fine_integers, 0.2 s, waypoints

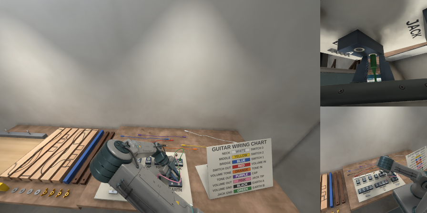R 342 66 55, -37 -65 -67, 86 -50 1, 21. Base. Camera 13 155 769, 85 5 -53, 6 -100 0
34239,6606,5546,22097,12607,-9743,2063,0,0,0

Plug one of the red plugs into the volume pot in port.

36202,10112,8984,22109,12615,-9717,2063,-1,0,1
